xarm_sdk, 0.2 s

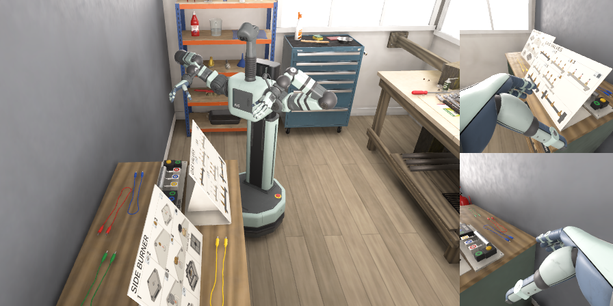R 439 -185 1101, 45 59 -68, 85 -51 12, 81, tips 13 -10 103, 18 89 104, 3 90 105, -11 90 102. L 379 246 1140, 48 -62 -62, -80 -60 -1, 81, tips 13 10 103, 18 -89 104, 3 -89 105, -11 -90 102. Base. Camera 1592 1036 1839, -66 -51 -55, -61 79 -1
right.set_servo_cartesian([438.6, -184.9, 1100.6, 170.3, -46.6, 65.9])
right.set_gripper_position(850)
right.move_thumb(12.5, -10.3, 103.3)
right.move_index(17.8, 89.0, 104.3)
right.move_middle(3.3, 89.6, 105.3)
right.move_ring(-10.6, 89.9, 102.2)
left.set_servo_cartesian([379.1, 245.9, 1139.9, -178.7, -51.7, -54.2])
left.set_gripper_position(850)
left.move_thumb(12.6, 10.3, 103.3)
left.move_index(17.7, -89.0, 104.3)
left.move_middle(3.4, -89.5, 105.3)
left.move_ring(-10.6, -90.1, 102.1)
base.move(0.0, 0.0, 0.0)

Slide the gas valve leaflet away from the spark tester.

right.set_servo_cartesian([438.8, -184.8, 1120.0, 170.2, -46.6, 66.0])
left.set_servo_cartesian([379.3, 246.1, 1159.4, -178.6, -51.8, -54.3])
